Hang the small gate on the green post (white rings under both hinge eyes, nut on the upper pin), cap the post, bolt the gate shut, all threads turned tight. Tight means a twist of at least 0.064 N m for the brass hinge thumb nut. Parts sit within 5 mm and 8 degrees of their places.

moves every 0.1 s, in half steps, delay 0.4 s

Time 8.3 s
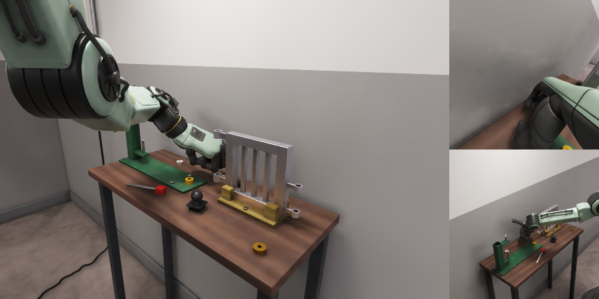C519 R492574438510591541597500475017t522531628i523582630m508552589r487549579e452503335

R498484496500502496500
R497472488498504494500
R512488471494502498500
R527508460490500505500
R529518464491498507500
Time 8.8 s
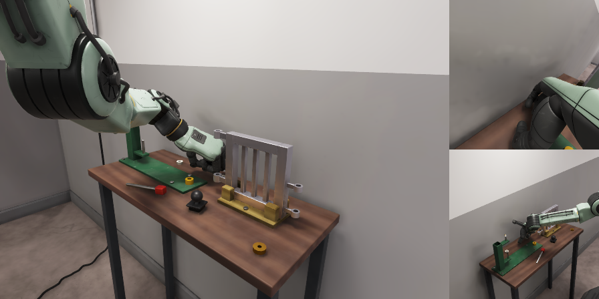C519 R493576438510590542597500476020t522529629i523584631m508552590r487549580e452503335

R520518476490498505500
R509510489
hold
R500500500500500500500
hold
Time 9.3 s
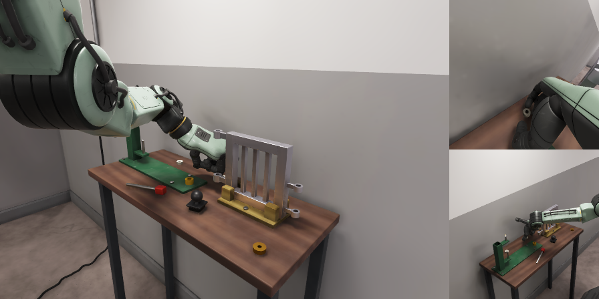C519 R497575430509593536597500476020t522529629i523584631m508552590r487549580e453506329

hold
R514508499
R528518498
R524522498
R512522499
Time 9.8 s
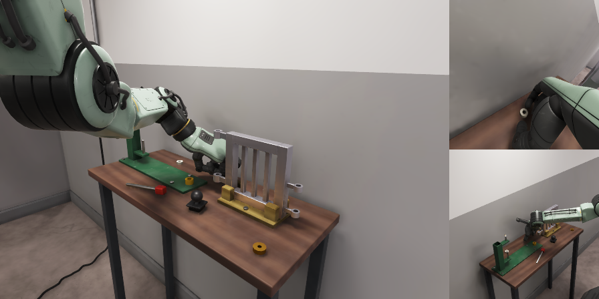C519 R498576429508594534597500476020t522529629i523584631m508552590r487549580e454506329

R504514500
hold
hold
Rt500503500i500497500
R500502500t500505500i500495500
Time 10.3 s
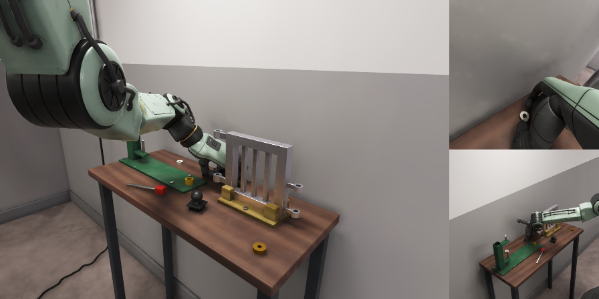C519 R503581428508594534597500476020t522529629i523583630m508552590r487549580e455505330

hold
R500500500i500495500
Ri500495500
Rt499501500
Rt499502500i500495500
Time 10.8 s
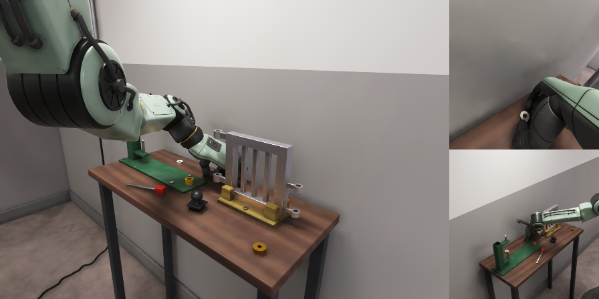C519 R503581428508594534597500476015t523532628i523580630m508552590r487549580e456505330

Rt499503500i500495500
Rt500504500i501495500
Rt500500499i500499500
Rt500502499i500498498m500500498r500500498
Rm500500496r500500496
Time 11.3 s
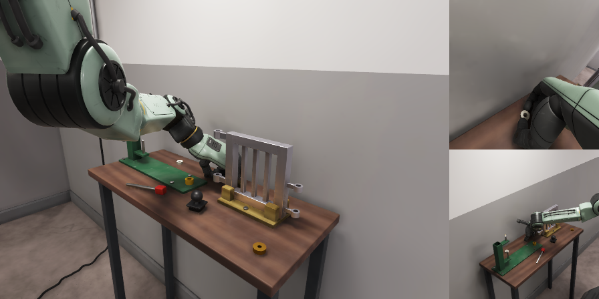C519 R503581428508594534597500476009t522535628i524574631m508552590r487549580e456505330

Rt501504499i501496498
Rt500503499m500500496r500500496
Rm500500496r500500497
Rt500501500i500498500m500500496r500500497
Rm500500497r500501498
R496490502i500498499m500500499
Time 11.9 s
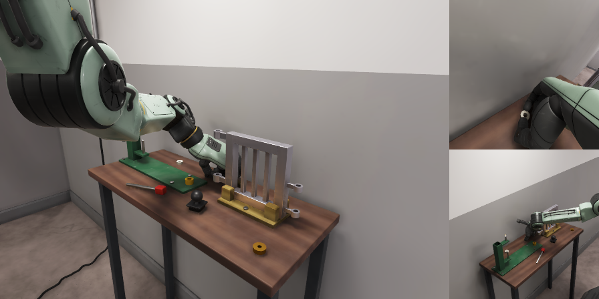C519 R503581428508594534597500476007t522537628i524572630m508553586r487549576e456505330

R487474507498496500500
R467466519500490500500
R440470533506484500500
R423476540508478499500
R415478541510472499500
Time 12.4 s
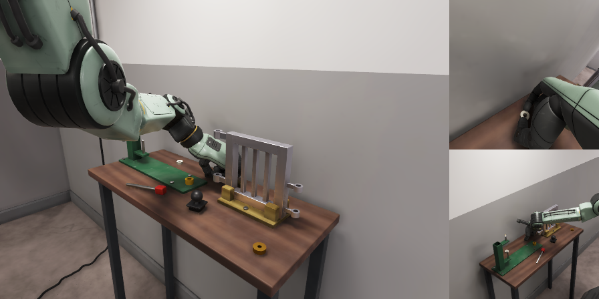C519 R502580428508594534597500476007t523537629i524572631m508553581r487549572e455505330

R417476535512470499500
R424474526510468501500t500502499
R427470520510466501500t500503499i501496499
R431468516510466501500m500500499r500501499
R433468514508466503500t500504498m500500498
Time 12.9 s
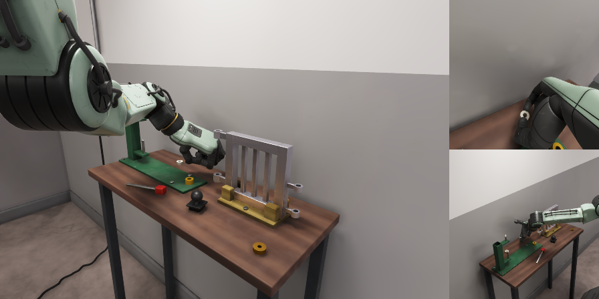C519 R485572438503592539600500494007t523536629i524572631m508553581r487550572e451506329

R435466513506464503500i501496498m500501497r500501498
R435468515508464503500
R433472518508466505500t500504499
R434480523506470505500
R436488531506472505500
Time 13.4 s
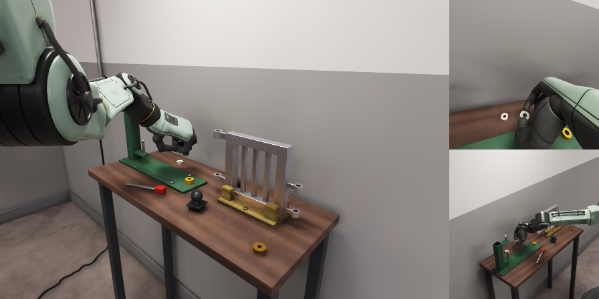C519 R464563444489588546597499525007t523537629i524572631m508553581r487550571e448508321

R445498535506478503500
R460504529504486504500
R476504520
R491504509500498502500
Rt500503499i500497499
